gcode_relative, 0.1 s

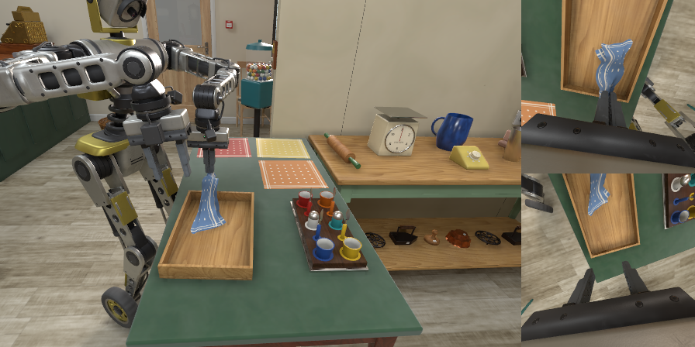R 521 -310 266, 15 8 -99, 88 45 17, 50. L 452 -90 162, 0 0 -100, -89 -46 0, 2. Base. Camera 909 -700 543, -38 80 -46, 89 45 4

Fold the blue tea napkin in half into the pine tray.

T1 G91 G1 X-3.8 Y3.0 Z-1.2 A1.0 B0.5 C-0.5 S50.2
T2 G91 G1 X-0.8 Y0.6 Z4.8 A0.0 B0.0 C-2.0 S0.0
